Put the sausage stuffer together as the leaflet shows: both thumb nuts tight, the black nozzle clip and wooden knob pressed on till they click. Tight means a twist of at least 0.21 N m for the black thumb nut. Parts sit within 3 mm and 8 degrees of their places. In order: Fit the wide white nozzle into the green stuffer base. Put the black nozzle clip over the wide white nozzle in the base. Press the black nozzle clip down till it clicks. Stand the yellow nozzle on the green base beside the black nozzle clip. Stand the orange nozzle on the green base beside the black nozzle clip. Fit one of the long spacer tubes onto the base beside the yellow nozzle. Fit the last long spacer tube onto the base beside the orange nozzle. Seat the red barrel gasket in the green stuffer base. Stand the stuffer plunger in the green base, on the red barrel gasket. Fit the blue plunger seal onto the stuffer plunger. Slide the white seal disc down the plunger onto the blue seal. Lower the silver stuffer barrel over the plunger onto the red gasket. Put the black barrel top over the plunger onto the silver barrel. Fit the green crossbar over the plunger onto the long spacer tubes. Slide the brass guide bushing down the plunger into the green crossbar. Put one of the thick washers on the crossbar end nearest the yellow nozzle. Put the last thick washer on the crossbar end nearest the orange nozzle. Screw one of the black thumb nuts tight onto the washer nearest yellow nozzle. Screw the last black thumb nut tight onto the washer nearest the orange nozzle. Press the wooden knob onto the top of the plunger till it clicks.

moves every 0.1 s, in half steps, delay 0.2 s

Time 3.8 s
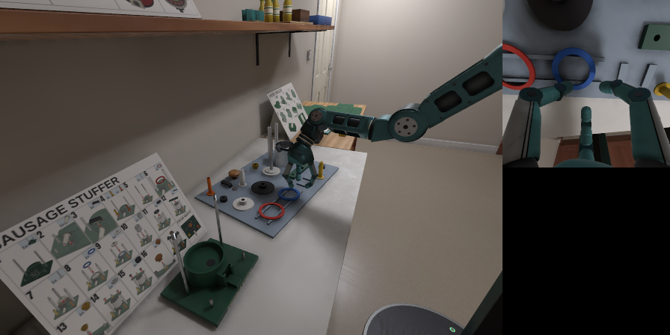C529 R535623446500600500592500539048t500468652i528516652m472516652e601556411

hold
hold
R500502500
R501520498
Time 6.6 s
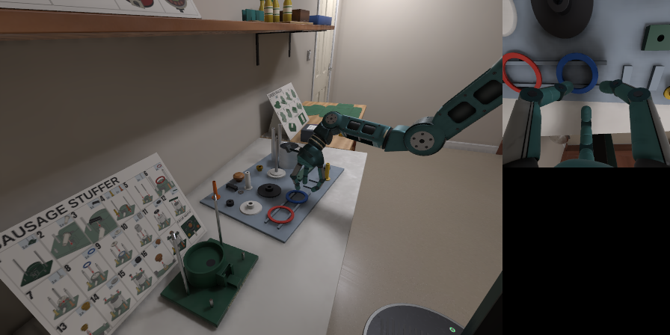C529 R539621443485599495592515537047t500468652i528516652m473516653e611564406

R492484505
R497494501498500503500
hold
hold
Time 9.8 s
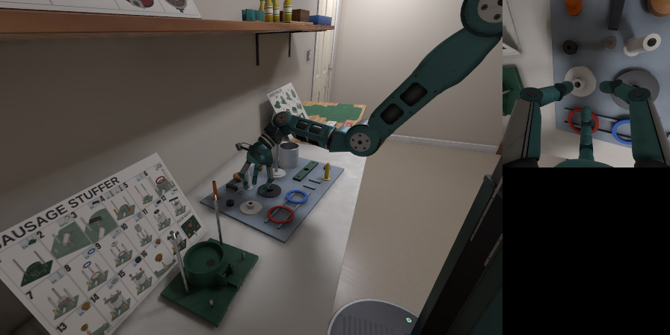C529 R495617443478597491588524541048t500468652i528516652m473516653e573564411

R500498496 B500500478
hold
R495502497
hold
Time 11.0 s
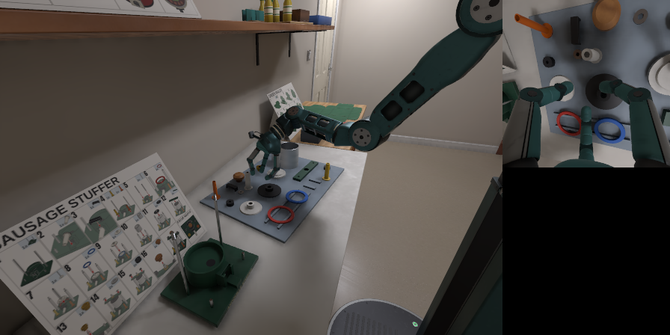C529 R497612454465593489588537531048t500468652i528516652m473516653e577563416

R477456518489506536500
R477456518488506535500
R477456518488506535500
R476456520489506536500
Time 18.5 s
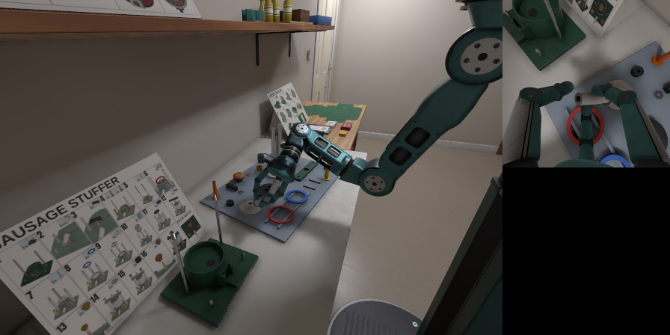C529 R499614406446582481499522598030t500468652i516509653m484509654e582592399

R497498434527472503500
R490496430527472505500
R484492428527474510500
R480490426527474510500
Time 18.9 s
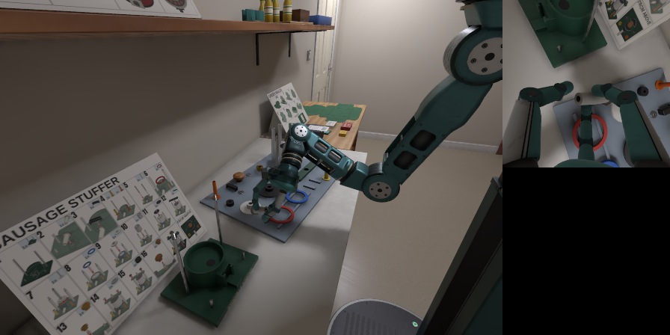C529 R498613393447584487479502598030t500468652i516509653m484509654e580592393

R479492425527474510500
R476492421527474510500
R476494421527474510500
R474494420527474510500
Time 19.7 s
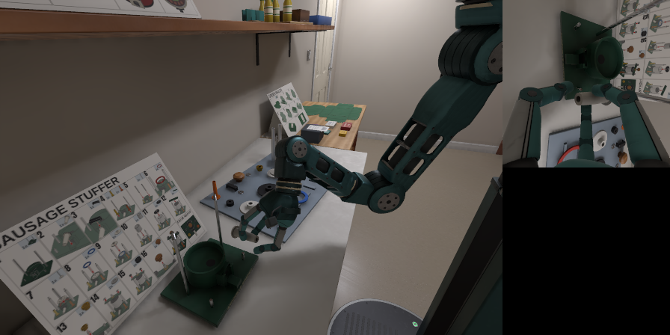C529 R489611361439579499448460576030t500468652i516509653m484509654e572590378

R488522443526474500500
R493528465519482500500
R500532486509490501500
R501526498
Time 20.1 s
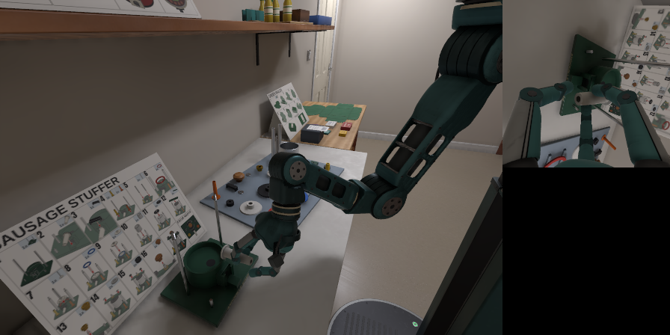C529 R485614348438578503436447556030t500468652i516509653m484509654e568587371

R502516501500500500500
hold
hold
hold
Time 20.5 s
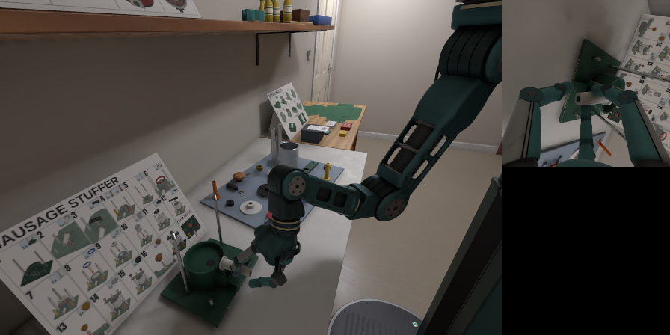C529 R486619347437578504435445554030t500468652i516509653m484509654e569588371

R502510504502504504500
R506518506503506507500
R505518503
R502512501501502503500
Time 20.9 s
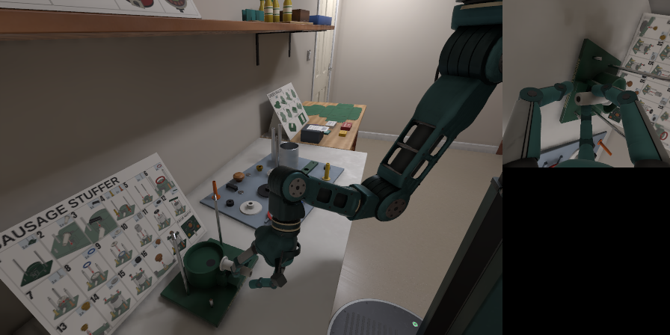C529 R486620347436577506437444554030t500468652i516509653m484509654e571589372

R499508502
hold
R497502501
R499502502
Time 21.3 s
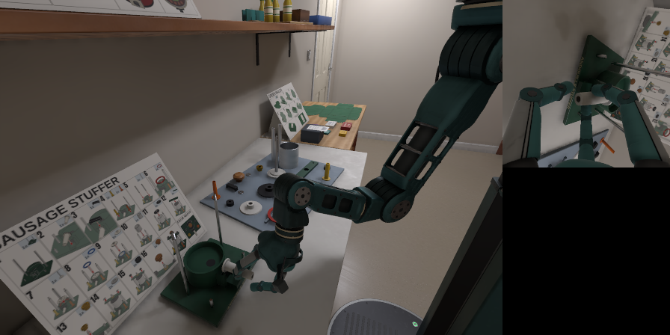C529 R486623348435576507439443555030t500468652i516509653m484509654e573590372

R500506500
R500508500
R500508500
hold
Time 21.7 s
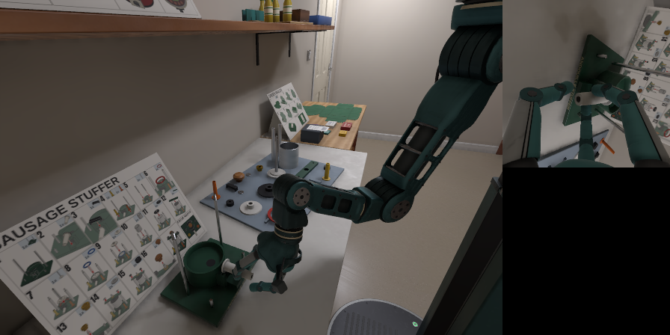C529 R486624348435576507439443555030t500468652i516509653m484509654e573590372

hold
hold
R500512500
R500524500
R500528500
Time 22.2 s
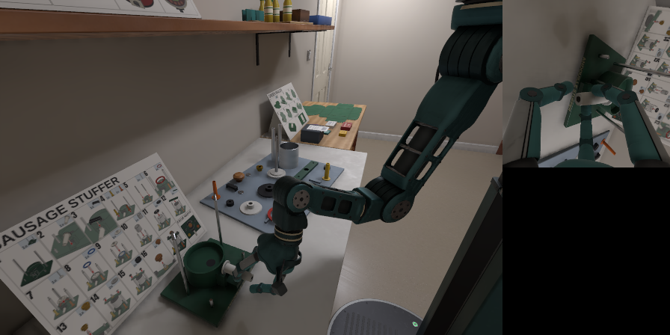C529 R486624348435576507439443555030t500468652i516509653m484509654e573590372

R500522500
R502514501
R502510501
hold
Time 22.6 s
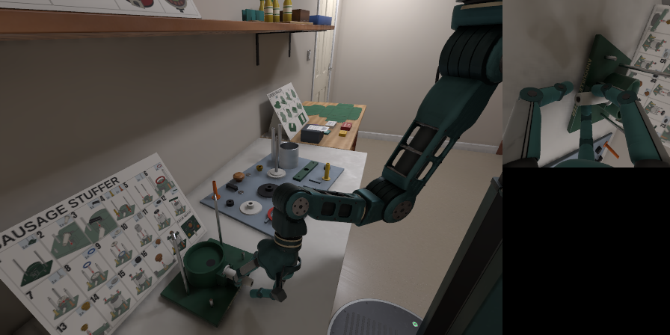C529 R486629348435576507439443555030t500468652i516509653m484509654e574590372

R500502500
hold
hold
Ri495497498m501499499
Ri499500500m501500500
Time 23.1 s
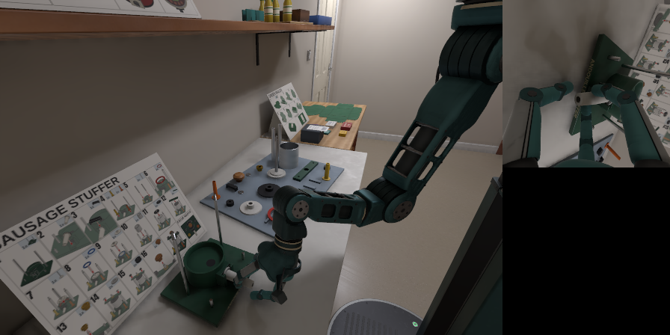C529 R486630348435576507439443555030t500468652i516509653m484509654e574590372

Rt500499500i501501500m499500500
Rt500498500i502501500m499500500
Rt500497500i502501500m499501500
Rt500496500i502501500m498501500
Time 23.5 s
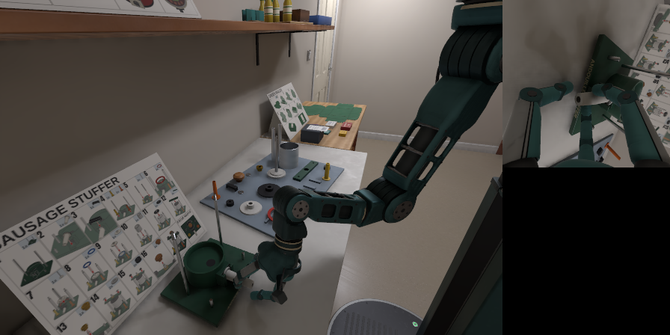C529 R486630348435576507439443555033t500467652i518510654m482510654e574590372

Rt500495500i508505499m493504499
Rt500498500i509505499m490506499
Rt500501500m492505499
Rt500504500
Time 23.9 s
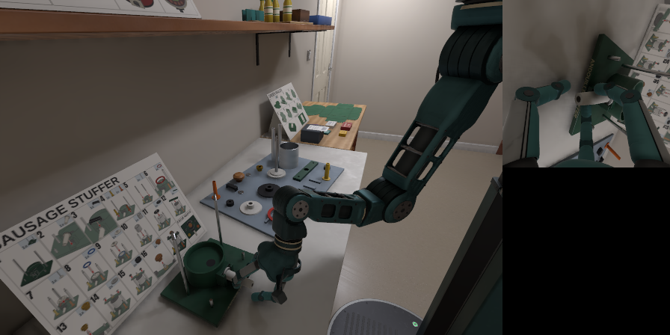C529 R486630348435576507439443555044t500462653i524514653m477513653e574590372

Rt500504500i501501500
Rt500504500
Rt500503500
R500498500
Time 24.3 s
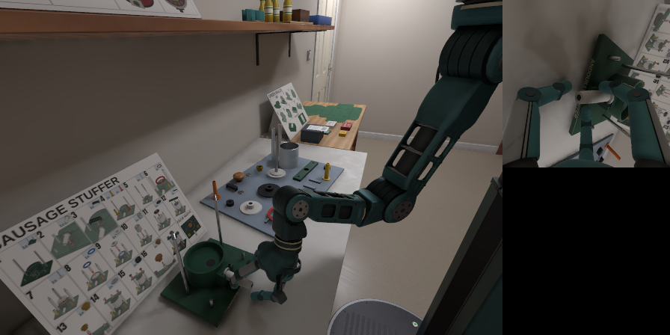C529 R486630348435576507439443555048t500467652i527516653m472516653e574590372

R502488504m501500500
R505468510
R510454530506496499500
R514450556513490499500
R504452580517488503500
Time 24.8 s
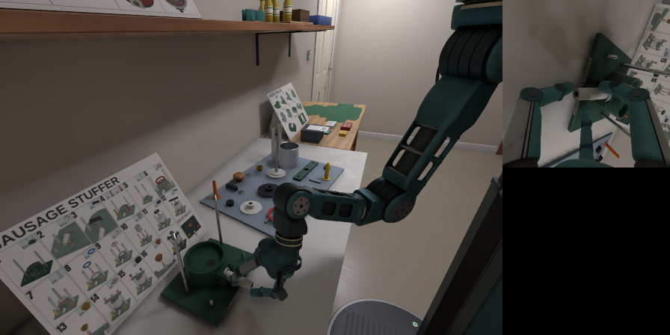C529 R487626349435576507439443554048t500467653i527516653m473516653e574590373

R484456594519490512500t500504499
R469462599520490517500
R465466601523490517500
R468470603526488514500
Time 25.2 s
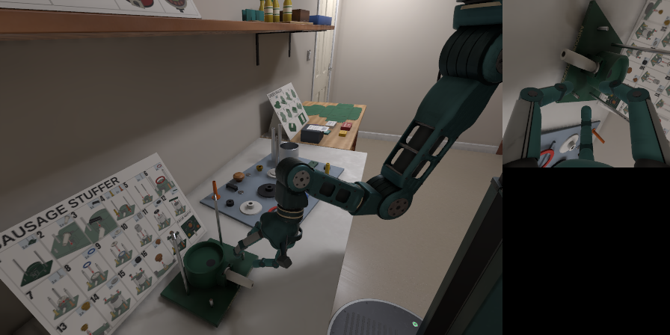C529 R486616366431572510438434542046t500469652i527516653m473516653e574591378

R473474603531488510500
R477480604535488505500
R480484603534486498500
R484488601536486492500
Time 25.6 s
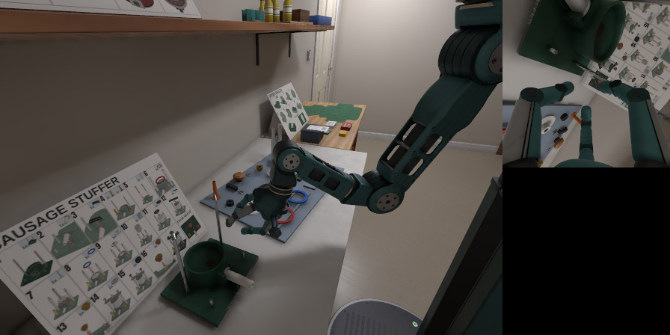C529 R479610387424562516441422522046t500469652i527516653m473516653e572590383

R489492600535488489500
R494498596531488484500
R497500595530488479500
R500502594528490475500
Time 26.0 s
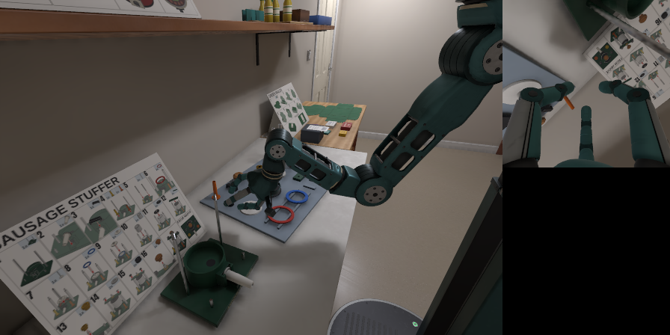C529 R476608409425562524436424497046t500469652i527516653m473516653e567587388

R504508592524492473500
R506510589521492471500
R509510588517494466500
R500508590516496467500
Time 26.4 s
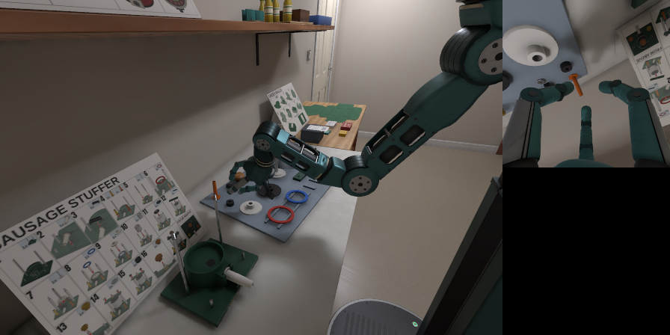C529 R477610428435570530424439479046t500469652i527516653m473516653e560582394

R485502592516494475500
R470496592518490483500
R460492590519488488500
R459492576517490492500
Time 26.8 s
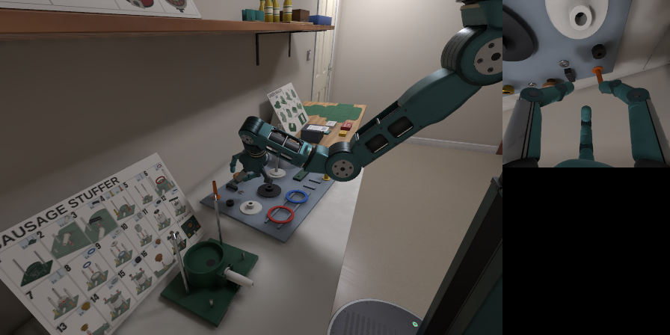C529 R476611448449578536415459469046t500469652i527516653m473516653e550573402

R467492557512492496500
R480494532508494498500
R490496512
R497498501
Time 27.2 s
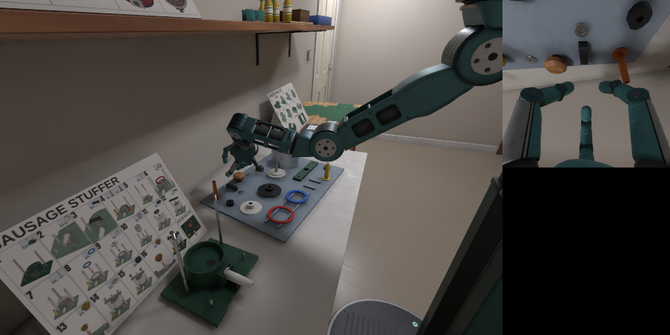C529 R469610462451577540415467458046t500469652i527516653m473516653e543563408

hold
hold
R500506500
R500518500e500518500
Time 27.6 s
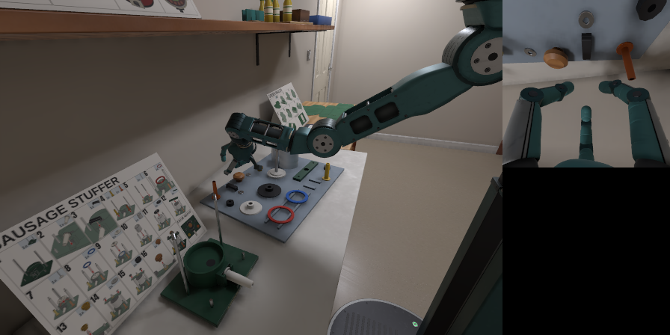C529 R468609463451577541415468457046t500469652i527516653m473516653e543563408

R500534500e500536500
R500546500e500546500
R500548500e500544500
R500542500e500542500
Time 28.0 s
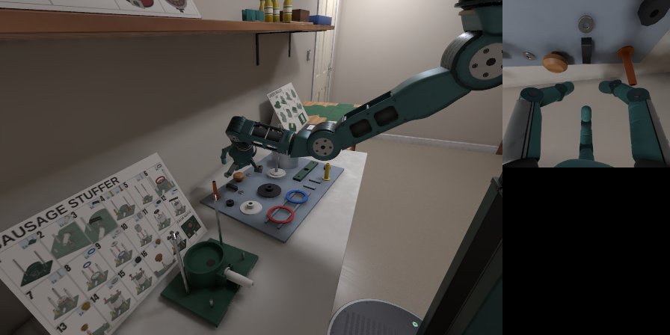C529 R468614463451577541415468458046t500469652i527516653m473516653e543568408

R500528500e500536500
hold
hold
hold
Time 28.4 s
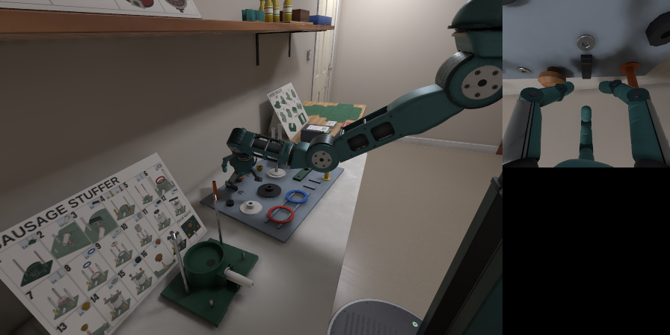C529 R468622463450577541415468458046t500469652i527516653m473516653e543576408

hold
hold
R500520500t500504501i496498500m503498500
R500536500t500503499i495497498m505497498
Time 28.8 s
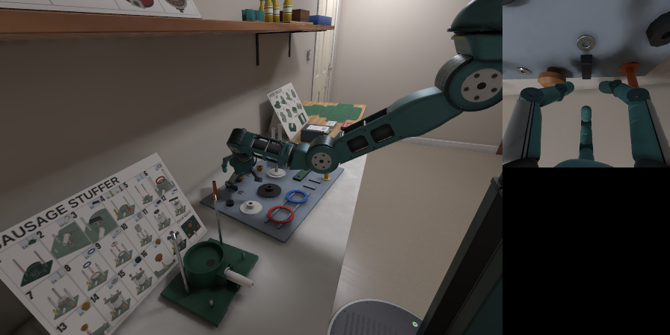C529 R468622463450577541415468458046t500469652i527516653m473516653e543575408

R500538500502500501500t500501500i498499500m502499500
R500530500t500503499i497498499m503498499
R501522498t500506499i493496498m507496498
R501514498t500501500i499499500m502499500
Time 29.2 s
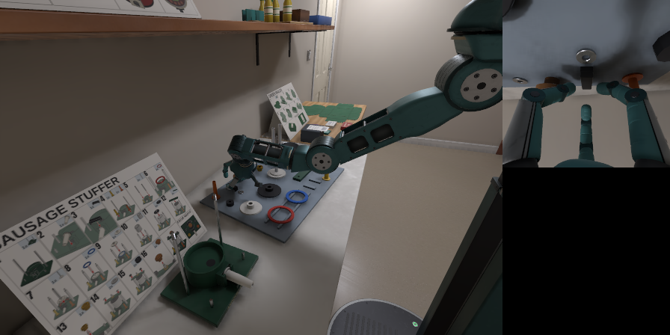C529 R468629463450576541415468457039t500472652i524514652m476514652e543576408

Ri502501501m498501501
R500502500t500497501
Ri502501501
hold
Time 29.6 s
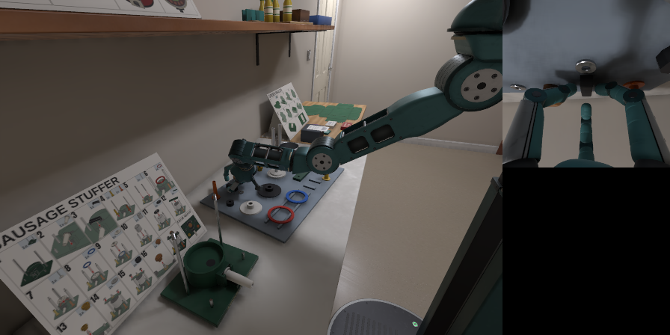C529 R468631463450576541415468457036t500473652i523513652m477513652e543576407

Rt500504501i497498501
hold
Rt500504501
Rt500505500i497498501
Rt500506500i497498501
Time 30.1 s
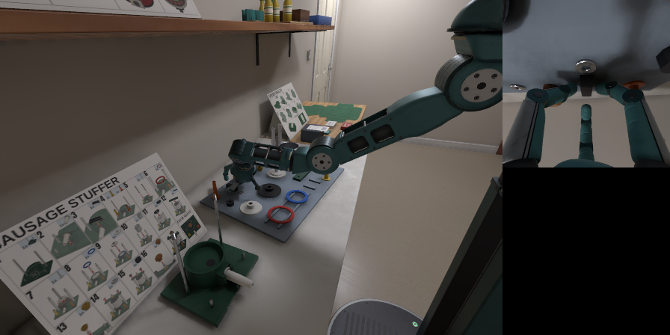C529 R468630463450576541415468457034t500476653i521512653m476514653e543576408

Rt500506499
Ri497498500
Ri496498500
Rt500502499
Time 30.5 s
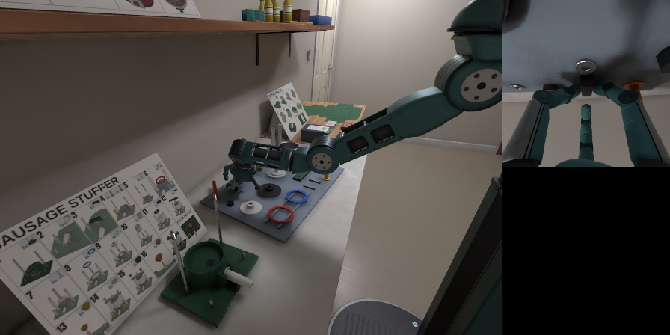C529 R468630463450576541416468457027t500482653i519511654m476514653e543576408

Rt500503499i497498500
Rt500504499i496498500
Rt500505499
hold
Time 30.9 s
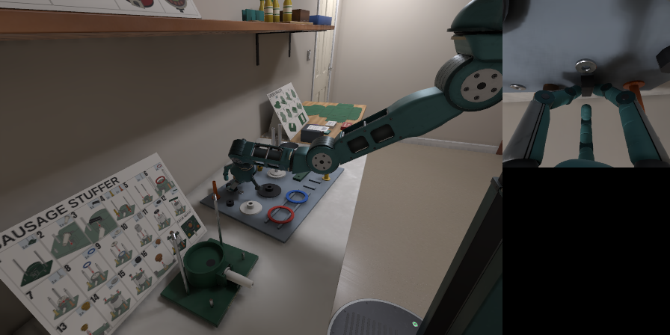C529 R468630463450576541416468457026t500483653i517510655m476514653e543576408

R500498500
R503484502500494500500
R508470503500486500500
R519468507500474500500
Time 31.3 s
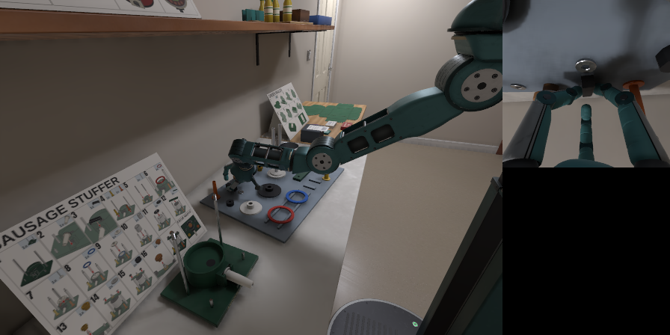C529 R468630463450576541416468457025t500485653i518510657m476514653e544576408

R530474509500466500500
R538484512500462500500
R538492512500462500500
R536502511500462500500
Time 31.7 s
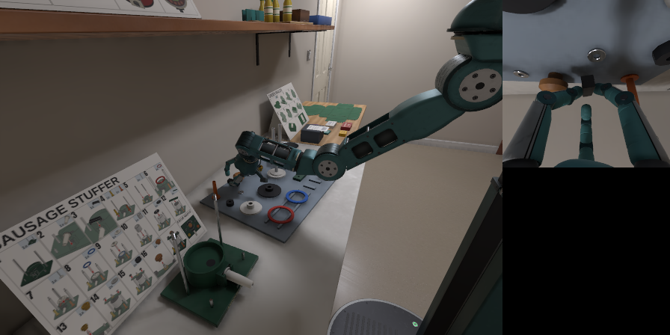C529 R472624464443576530426468441025t500485653i518510657m476514653e553585409

R536508511500462500500
R536510511500462500500
R538510512500462500500
R538512512500464500500
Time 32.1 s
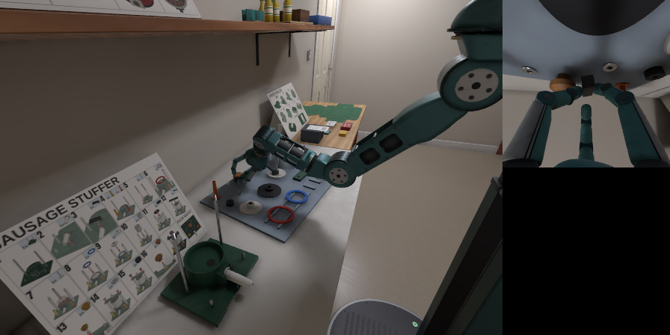C529 R480624466437577514444468423025t500485653i518510657m476514653e562591411

R536514511500466500500
R524516508499474502500
R512520503499484502500
R503518502500492500500
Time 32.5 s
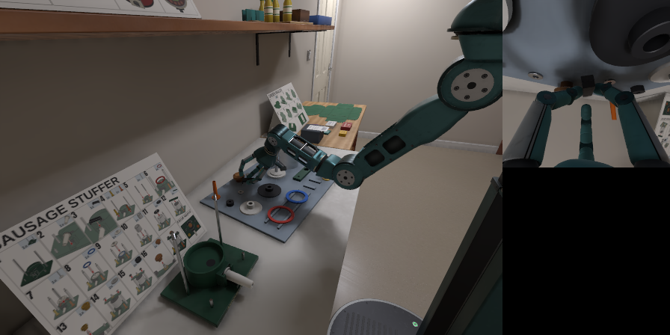C529 R487627468436577498465468412025t500485653i518510657m476514653e568594414

R500512500
R498506499
hold
hold
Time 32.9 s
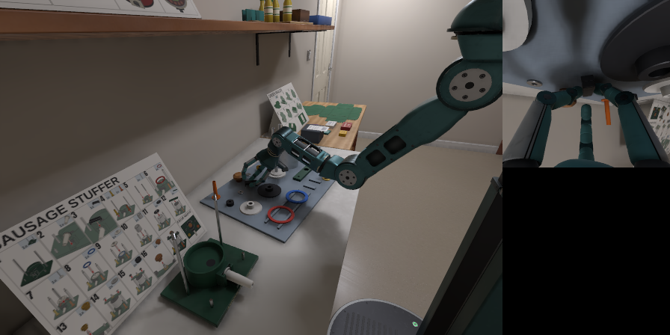C529 R488630468436577494470468410025t500485653i518510657m476514653e569594414

Rt500499500i497498499
Ri499499500
R500500500i501500500
Ri502501500m499501500
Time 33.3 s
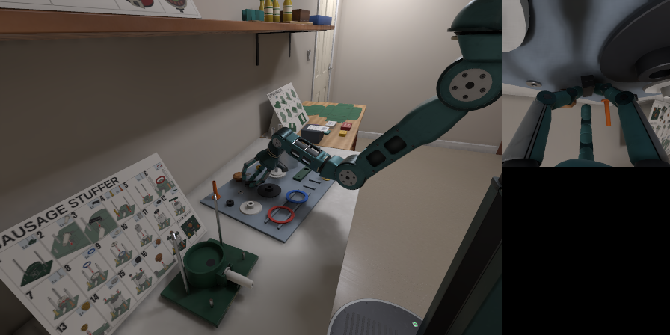C529 R488630468436577494470468410026t500484653i518510657m476514653e569594414

Rt500499500i502501500m498501500
R500496500t500498500i503502500m497502500
R504488500t500492500i505503499m495503500
R507478500t500489500i508505497m493504500
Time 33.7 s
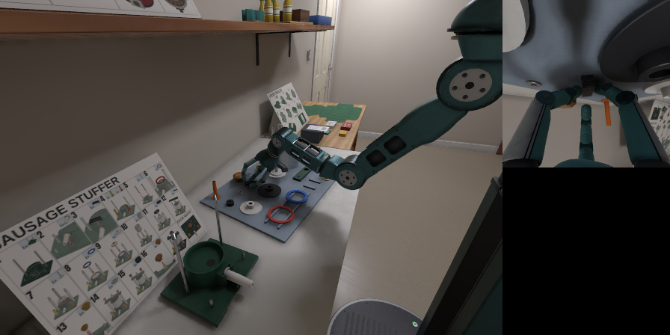C529 R488630468436577494470468410029t500483653i520511657m475514653e569594414

R509474501t500491500i505503497m495503500
R506478501i502501498m499501500
R502486501i499499499m502499500
Ri498499499m503498500
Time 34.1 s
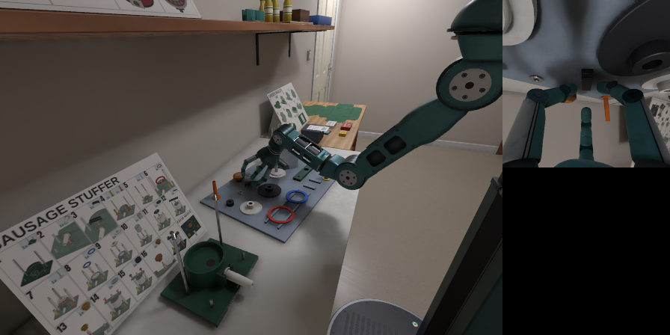C529 R489626468436577494470468410045t500473653i526515654m469518653e569594414

R500498500m504498500
Rm504498500
R500498500501498498500t500497500i503502500m501500500
R499496502505494492500t500491500i508504500m495503500
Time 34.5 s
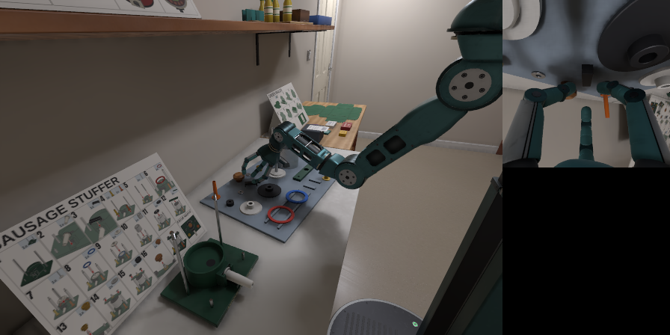C529 R489625468436577494470468410041t500472653i524514653m473516653e569594415

R495490504513490482500t500486500i512507500m489506500
R492488505518486476500t500486500i513507500m488507500
R492490502517484473500
R493490503518484471500
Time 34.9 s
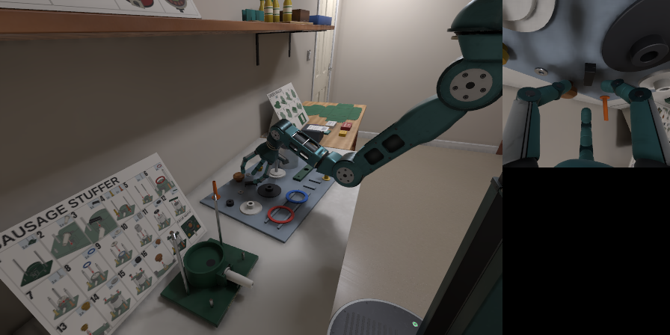C529 R489623469445583496473478406064t500459653i534520653m465520653e565591415

R495490504520484472500
R493488503520484472500
R494488501520484472500
R494488501520484472500
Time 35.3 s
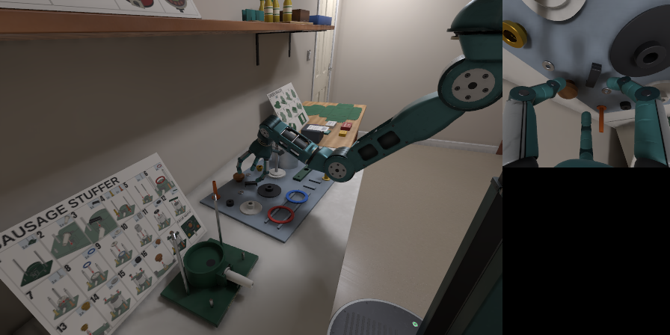C529 R488622469463593503482495402073t500455653i539523653m461523653e559587415

R494492501520484472500
R493490503520484472500
R493490503520484472500
R493490503517484473500
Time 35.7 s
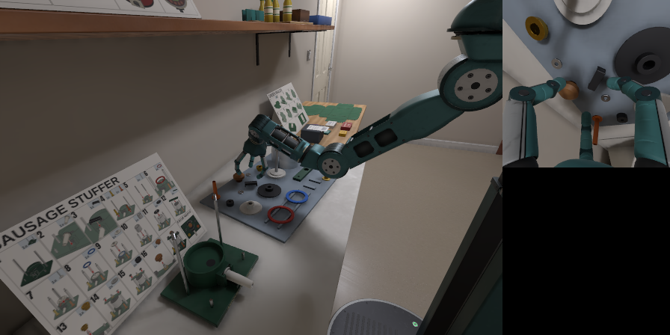C529 R488620470481597513494512401074t500455653i539523653m461523653e553583414

R493496503516486475500
R496506502513490482500
R498516499508494491500
R500516500
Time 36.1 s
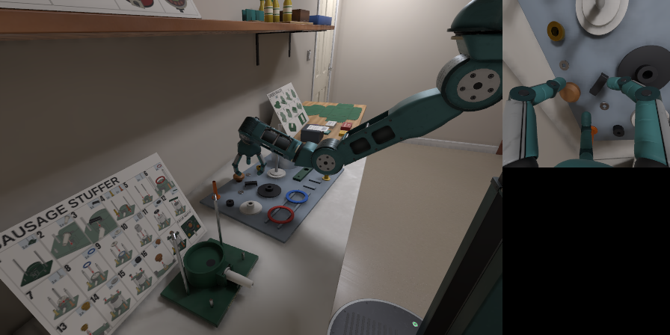C529 R487619471497597523507523403074t500455653i539523653m461523653e548579412

R500512500
R502506501500500500500
hold
hold
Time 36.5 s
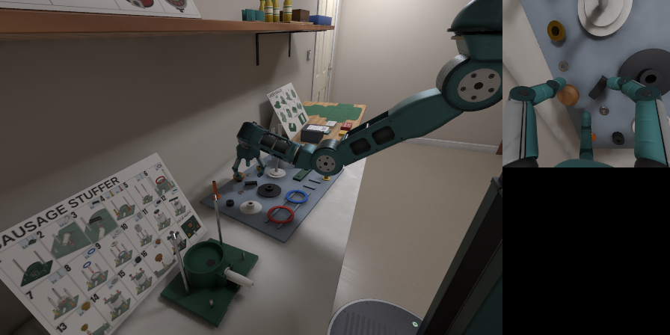C529 R487622471498597524508524403074t500455653i539523653m461523653e548579411

hold
R504520500500504500500
R510540504500506500500
R508546503
R503536502
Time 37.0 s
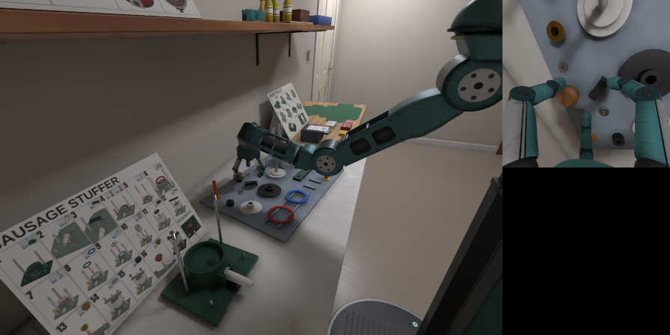C529 R488624471498597524507524403074t500455653i539523653m461523653e549580411

R500526500
R500516500
R500506500
hold
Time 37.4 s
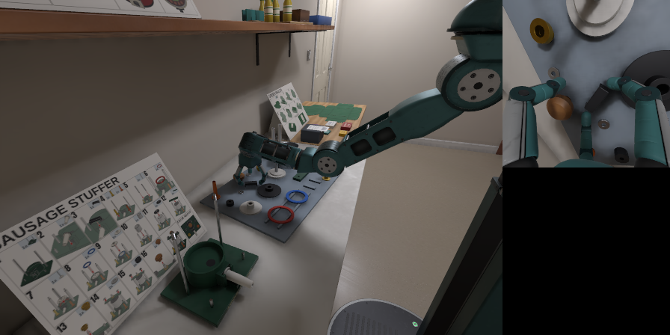C529 R488631472499597524506524403074t500455653i539523653m461523653e549580411

hold
Ri491495500m509495500
hold
Ri491495500m509495500
Ri491495500m509495500
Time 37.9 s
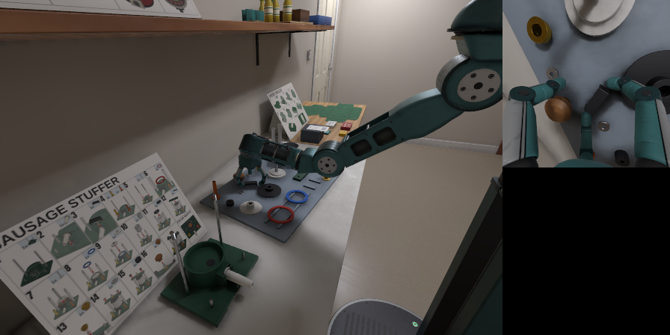C529 R488631472499597524506524403068t500455653i536521653m464521653e549581411

Ri490494499m509495500
Rm510494499
R500502500
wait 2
R500478500
R502454497500498500500
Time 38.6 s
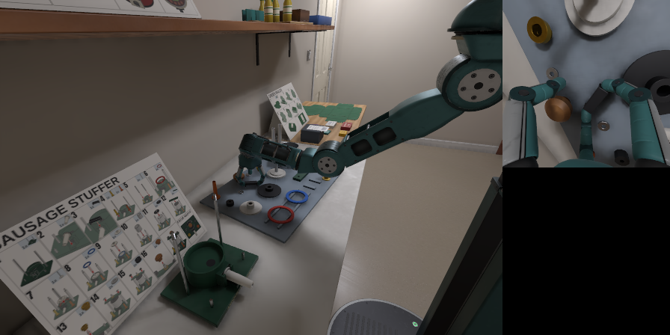C529 R488631471498597524506524403062t500455653i532518654m468518654e549581411

R516434479500492500500
R533432455500486500500
R546442430500482500500
R551458414500480500500
